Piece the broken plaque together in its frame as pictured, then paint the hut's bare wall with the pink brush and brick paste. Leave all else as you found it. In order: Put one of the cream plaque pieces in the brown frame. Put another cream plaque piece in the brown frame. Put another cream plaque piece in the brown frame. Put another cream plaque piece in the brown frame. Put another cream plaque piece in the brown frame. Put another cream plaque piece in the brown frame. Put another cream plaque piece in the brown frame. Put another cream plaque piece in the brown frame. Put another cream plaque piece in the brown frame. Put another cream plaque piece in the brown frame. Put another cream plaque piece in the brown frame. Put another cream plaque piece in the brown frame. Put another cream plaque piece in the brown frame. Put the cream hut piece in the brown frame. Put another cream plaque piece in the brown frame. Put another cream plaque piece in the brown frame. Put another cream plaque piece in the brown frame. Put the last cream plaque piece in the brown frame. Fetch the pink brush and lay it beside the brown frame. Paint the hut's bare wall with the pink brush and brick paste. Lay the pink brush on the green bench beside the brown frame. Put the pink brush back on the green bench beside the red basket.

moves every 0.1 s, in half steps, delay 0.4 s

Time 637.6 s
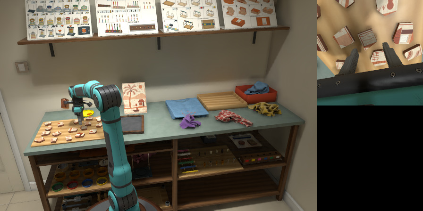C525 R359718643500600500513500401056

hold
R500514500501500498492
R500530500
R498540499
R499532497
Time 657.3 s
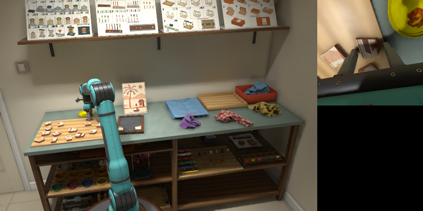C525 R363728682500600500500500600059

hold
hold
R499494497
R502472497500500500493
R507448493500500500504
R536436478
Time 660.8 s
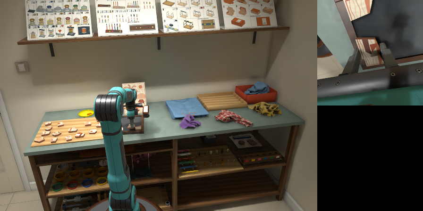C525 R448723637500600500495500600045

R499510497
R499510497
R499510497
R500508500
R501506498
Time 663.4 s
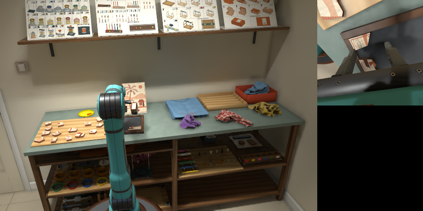C525 R424719643501600500502500600065

R392510530501508503500
R419510521501506503500
R451506513
hold
R493500500
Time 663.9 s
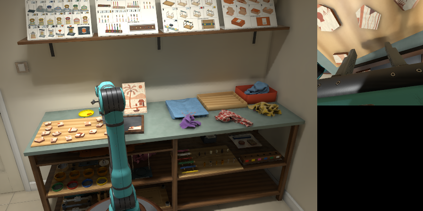C525 R398720651501600500508500600065

R499498497500500500500
hold
hold
R501512498
R501526498
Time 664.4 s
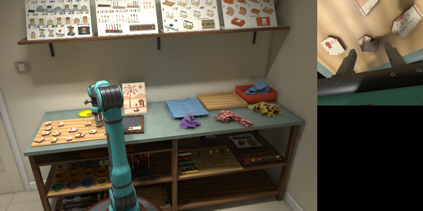C525 R386721654500600500511500599065

R501534498
R501528498
R501516498
hold
hold
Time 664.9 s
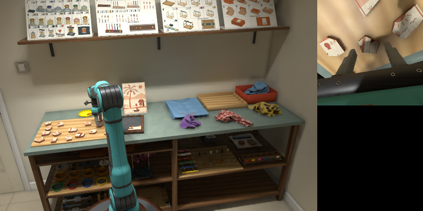C525 R386723654500600500511500599065

hold
R499496497500500500479
hold
hold
hold
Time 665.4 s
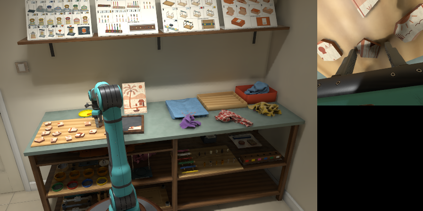C525 R386728654500600500511500599065

R502494497
R502472497500498500500
R508450496500488500500
R523438491502452501500
R543446482500414500500
R555464478500388500500
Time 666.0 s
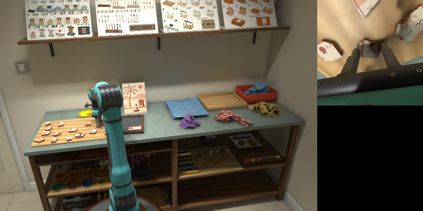C525 R386727654500600500511500599050

R558484478500380500500
R558496478502380501500
R558500478503380499500
R559498476503378499500
R559498476501378498500
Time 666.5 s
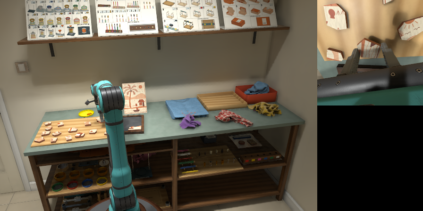C525 R394717651500600499458500591050

R558500478500380500500
R556498480500382500500
R555498478500384500500
R556500477500384500500
R556502477502384501500
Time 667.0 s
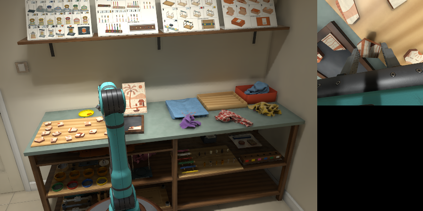C525 R407717647500600500402500519050

R556502477502384501500
R555504478500384500500
R556506480500384500500
R556508480500384500500
R556512477500384500500
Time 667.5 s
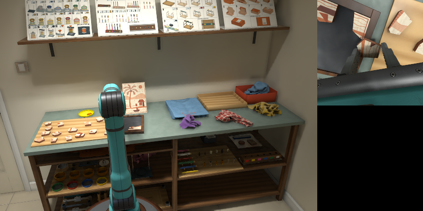C525 R419718643500600500426500433050

R553512477501388498500
R544510484499408497500
R532506488498434499500
R516502494498464499500
R508500496500484500500
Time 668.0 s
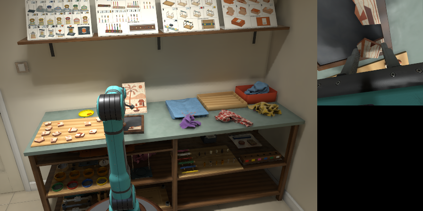C525 R432720638499600500507500400050

hold
hold
hold
R498498499
R498500499500498500500
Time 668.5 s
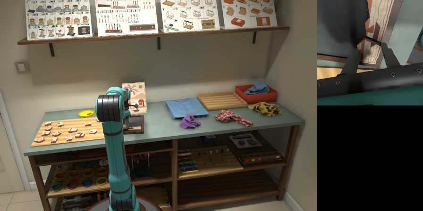C525 R437722637500600500545500411050

R500504500
R500508500
R501510498
R499510497
R499510497
R499510497
R501510496
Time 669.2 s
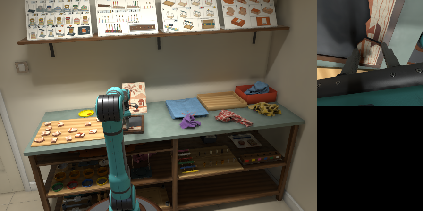C525 R437723637500600500546500411050

R500504493
R500500493
hold
hold
hold
